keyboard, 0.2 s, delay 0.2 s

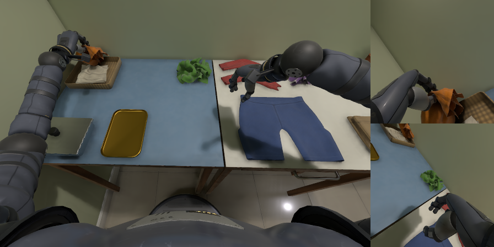R 190 394 379, 0 100 0, -42 0 91, 40, tips 15 19 124, 23 74 125, 6 74 125, -10 40 66, -21 39 59. L -456 391 669, -4 71 70, 5 70 -71, 0, tips 15 -41 123, 24 -53 125, 6 -53 124, -10 -43 56, -22 -42 51. Base. Head 0 57. Camera 516, 0 84 54, 100 0 0

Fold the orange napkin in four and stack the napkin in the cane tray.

R> x1 L> f8 s12 k3 l1
